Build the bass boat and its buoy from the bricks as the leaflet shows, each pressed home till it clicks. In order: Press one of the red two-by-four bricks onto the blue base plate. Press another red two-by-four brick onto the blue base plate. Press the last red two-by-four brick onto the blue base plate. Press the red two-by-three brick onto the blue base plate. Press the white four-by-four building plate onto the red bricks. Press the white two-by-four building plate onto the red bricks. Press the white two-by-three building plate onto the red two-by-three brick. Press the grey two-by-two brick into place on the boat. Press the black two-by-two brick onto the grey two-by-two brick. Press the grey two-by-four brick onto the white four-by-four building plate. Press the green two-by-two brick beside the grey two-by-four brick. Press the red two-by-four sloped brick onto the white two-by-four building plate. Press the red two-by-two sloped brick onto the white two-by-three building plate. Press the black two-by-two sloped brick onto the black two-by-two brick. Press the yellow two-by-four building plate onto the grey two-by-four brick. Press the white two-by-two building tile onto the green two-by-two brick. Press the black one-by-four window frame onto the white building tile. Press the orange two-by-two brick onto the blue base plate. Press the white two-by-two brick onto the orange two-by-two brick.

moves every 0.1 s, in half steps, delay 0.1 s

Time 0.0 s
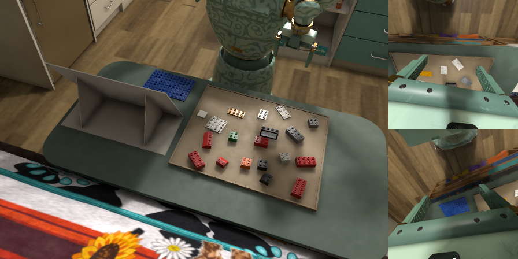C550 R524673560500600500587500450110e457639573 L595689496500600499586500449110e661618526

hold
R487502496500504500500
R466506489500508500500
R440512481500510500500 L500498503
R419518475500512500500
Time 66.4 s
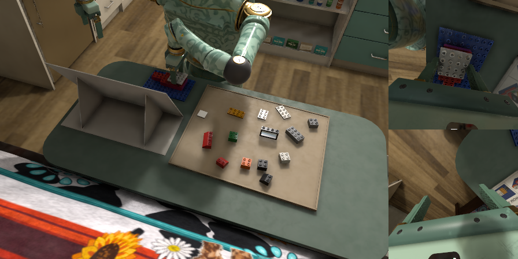C550 R406694545500600500564500423110e386660611 L490726512499600500463500407063e542673461

L500508500
L500508500
L500508500
hold
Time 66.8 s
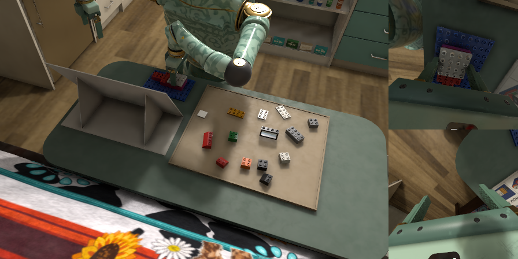C550 R406694545500600500564500423110e386660611 L490728512498600500463500407063e542675461

hold
L501504501500500500511
hold
hold
hold
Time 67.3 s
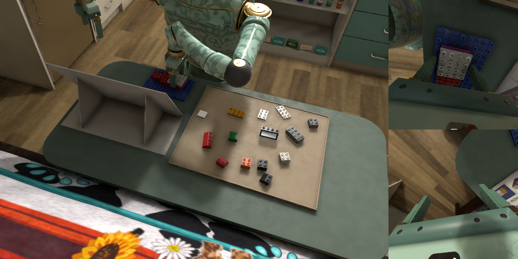C550 R406694545500600500564500423110e386660611 L490728512499600500463500407074e542675461

L500494500
L500482500
L500472500
L500480500e499490501
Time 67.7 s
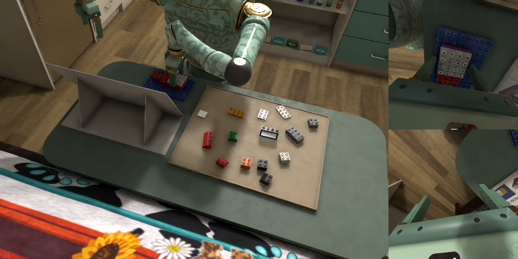C550 R406694545500600500564500423110e386660611 L490725512498600500463500407074e542672461

L500494500
hold
L500500500
L500500500500500500464
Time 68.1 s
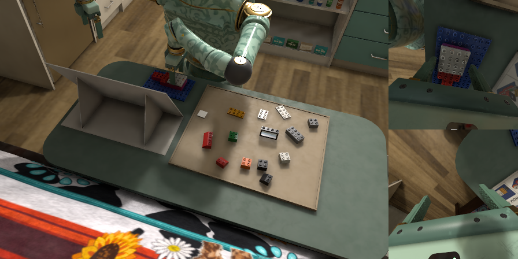C550 R406694545500600500564500423110e386660611 L490724511499600500463500407074e542673461

hold
hold
hold
hold
L501504501
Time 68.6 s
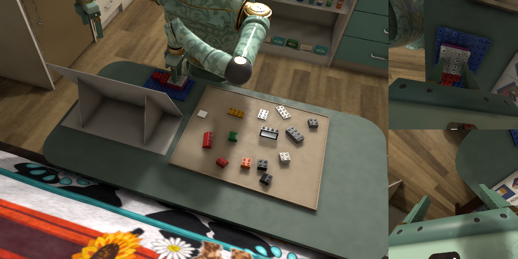C550 R406694545500600500564500423110e386660611 L490725511499600500463500407038e542673461

L501510501
L501512501
L501518501
L501524501
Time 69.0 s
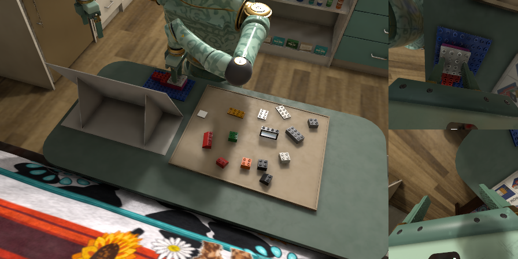C550 R406694546500600500564500423110e386660611 L490725511498600500463499407038e543673461

L501530501
L501536501
L501536501
hold
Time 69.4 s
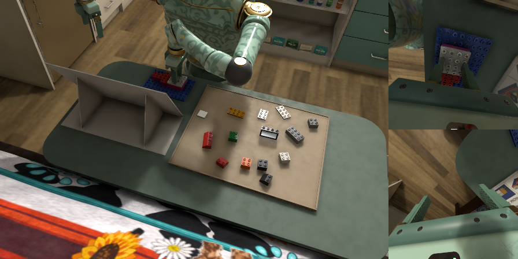C550 R407694546500600500564500423110e386660611 L490726511498600500463499407038e543674461

L501534501
L499502499
R499500499
hold
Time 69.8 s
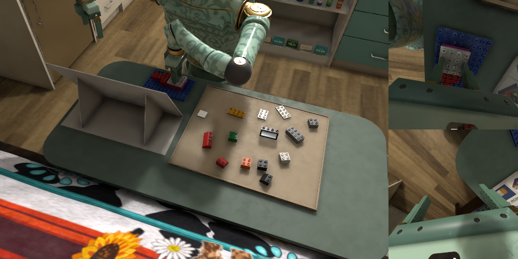C550 R406694545500600500564500423110e386660611 L489726511499600500463500407038e542673461

hold
hold
hold
L504490501
L504482501
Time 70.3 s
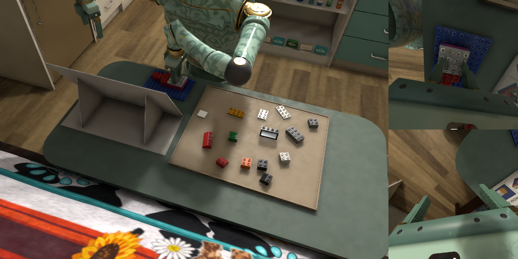C550 R406694545500600500564500423110e386660611 L490725511499600501463500407038e542673461

L503484503
hold
hold
hold
L515484481499494499500
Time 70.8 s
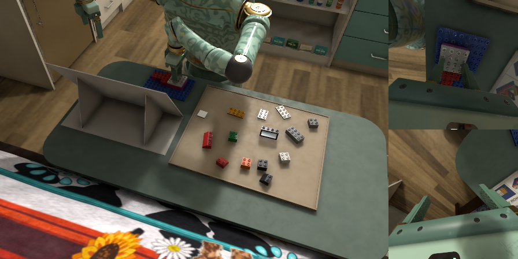C550 R406694545500600500564500423110e386660611 L490724511499600500463500407038e543671461

L532472461499488499534
L551476441500484500500e585488481
L567486428500482500500e607504484
L576496424501480499500
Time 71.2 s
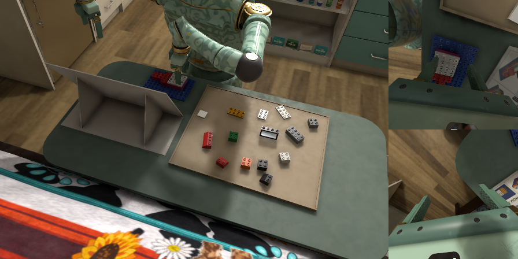C550 R406694545500600500564500423110e386660611 L498719502499600500472500404072e560668458

L582500426501480499500
L586502431500482500500
L589502436499482499500
L595502442499482499500
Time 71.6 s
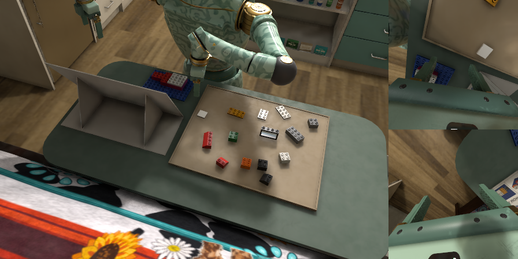C550 R406694545500600500564500423110e386660611 L516719486498600500486500401072e587670460

L599502446500482497500
L601502453500480497500
L605502460500480500500
L607502467500482500500
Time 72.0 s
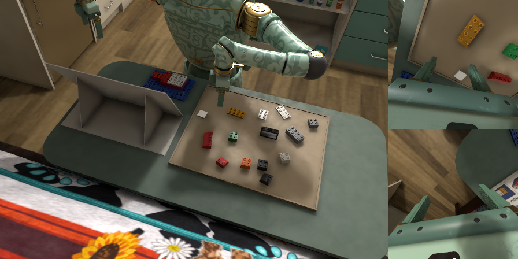C550 R406694545500600500564500423110e386660611 L538720474499600500500500400072e613671473

L608502474500482497500
L609502482500482497500
L612502488500482500500
L612504494500480500500
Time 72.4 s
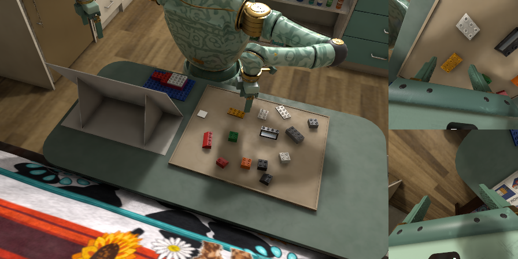C550 R406694545500600500564500423110e386660611 L561720469499600500514500401072e633671494

L613504501500480497500
L609506505500482497500
L602510509500482497500e533506601
L579518510501484499500
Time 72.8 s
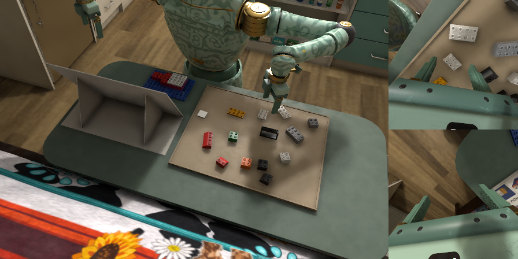C550 R406694545500600500564500423110e386660611 L585721470499600500528500404072e643671517

L552522509500486500500
L527514504
hold
hold
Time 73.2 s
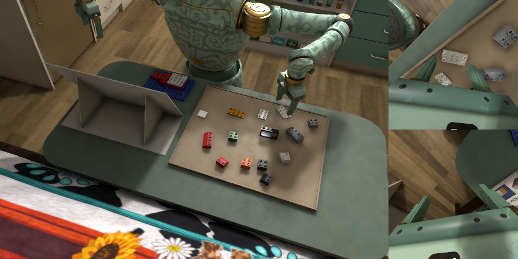C550 R406694545500600500564500423110e386660611 L595725471499600500535500406072e644672525

hold
L499512499
L497524497500498500500
L497528494
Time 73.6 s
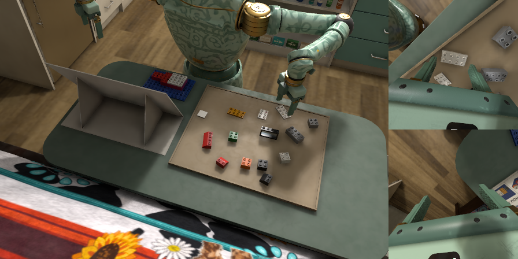C550 R406694545500600500564500423110e386660611 L595726471500600500536500407072e644672524

L499528496
L499522499
L500514500
hold
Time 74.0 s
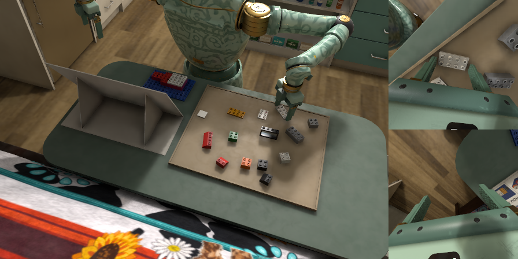C550 R406694545500600500564500423110e386660611 L594732470500600500536500407072e644672523

L501502501e500508503
hold
L500500500500500500460
L500498500500500500460
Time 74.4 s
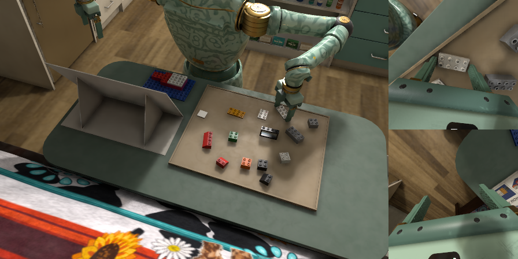C550 R406694545500600500564500423110e386660611 L595733470500600500536500407072e644674523

L499498501500500500460
L500500503500500500490
L501500501500500500490
L500500500500500500490
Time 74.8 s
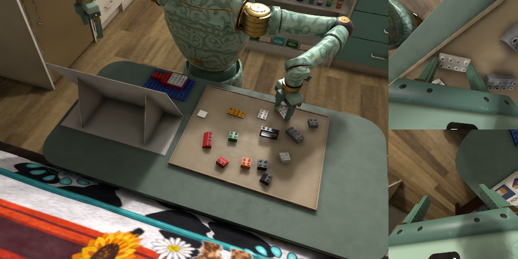C550 R406694545500600500564500423110e386660611 L594733470500600500536500407063e644673523

L500498500
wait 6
L501500501
hold
hold
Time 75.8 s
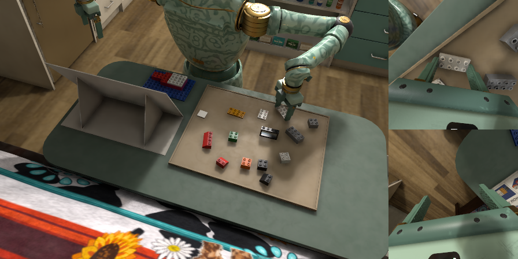C550 R406694545500600500564500423110e386660611 L595733470500600500536500407063e644673523

hold
L490476499500504500500
L473454496500508500500
L443452493500512500500
L416462489500514500500
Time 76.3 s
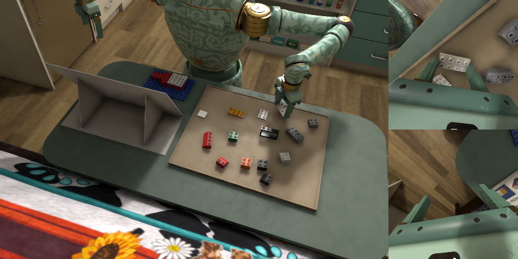C550 R406694545500600500564500423110e386660611 L590726469500600500533500405063e643671517

L401476490501516499500
L395486496500518500500
L394492501500518500500
L395494505499516501500
